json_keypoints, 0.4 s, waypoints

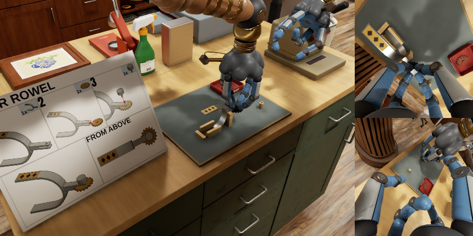R 594 -386 1074, -13 71 -70, 98 18 0, 65, tips 0 -42 179, 109 0 179, 0 42 179, 26 0 113. L 552 -149 979, 0 0 -100, 98 22 0, 14, tips 0 16 179, 16 0 178, 0 -17 178, -18 0 179. Camera -65 438 1572, 67 -41 -62, -51 -86 0
{"right": {"points": [609.3, -470.6, 1157.6, 552.5, -393.4, 1074.0, 635.6, -378.4, 1074.0], "thumb": [0.0, -42.4, 178.7], "index": [109.5, 0.0, 179.0], "middle": [0.5, 41.7, 179.1], "ring": [25.8, 0.0, 113.0]}, "left": {"points": [551.8, -149.1, 1099.4, 568.7, -145.0, 979.4, 535.3, -152.4, 979.3], "thumb": [0.0, 16.3, 178.8], "index": [16.3, 0.0, 178.2], "middle": [0.2, -17.5, 178.2], "ring": [-17.7, -0.3, 178.5]}}

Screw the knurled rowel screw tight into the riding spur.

{"right": {"points": [609.1, -470.7, 1157.4, 552.1, -393.4, 1073.8, 635.5, -378.4, 1073.8], "thumb": [0.0, -42.8, 179.1], "index": [109.4, 0.0, 179.0], "middle": [0.5, 42.0, 179.2], "ring": [25.8, 0.0, 113.5]}, "left": {"points": [552.2, -148.3, 1100.4, 561.4, -151.5, 980.4, 542.4, -145.4, 980.5], "thumb": [0.0, -3.1, 167.2], "index": [-10.8, 0.9, 160.2], "middle": [0.2, 9.9, 160.8], "ring": [11.2, -0.3, 159.6]}}
